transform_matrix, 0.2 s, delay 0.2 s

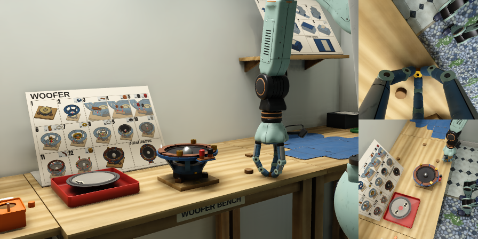R 349 -70 15, 0 0 -100, -34 94 0, 12, tips 0 -14 146, 11 7 146, -12 7 146. Base. Camera -349 746 321, 81 -57 -14, -58 -82 -3
matrix: -0.940 -0.342 0.000 0.349 -0.342 0.940 -0.001 -0.070 0.001 -0.001 -1.000 0.015; gripper: 0.012; thumb: 0.000 -0.014 0.146; index: 0.011 0.007 0.146; middle: -0.012 0.007 0.146
base: 0.000 0.000 0.000

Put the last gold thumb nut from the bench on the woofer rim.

matrix: -0.940 -0.342 0.000 0.349 -0.342 0.940 -0.001 -0.070 0.001 -0.001 -1.000 0.034; gripper: 0.000; thumb: 0.000 -0.009 0.143; index: 0.004 0.003 0.142; middle: -0.005 0.002 0.142
